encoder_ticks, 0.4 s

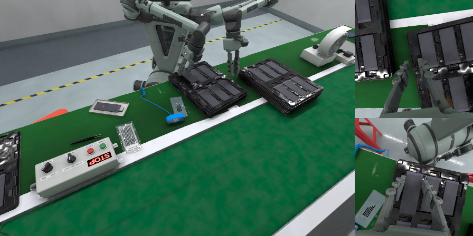R joints 120 -23 -107 63 -42 98 26, 382 198 84, -23 -28 -93, -79 62 0, 47. L joints 47 118 -31 139 96 -85 84, 330 437 95, 21 27 -94, 79 -62 0, 24. Torso joints 214. Camera 1167 370 631, -63 -16 -76, -28 96 2
3410,1783,831,2764,1565,3165,2347,47,2578,3389,1691,3631,3144,1078,3002,24,214

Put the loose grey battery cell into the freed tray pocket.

3401,1783,822,2776,1556,3148,2351,38,2578,3389,1692,3631,3144,1078,3002,24,214
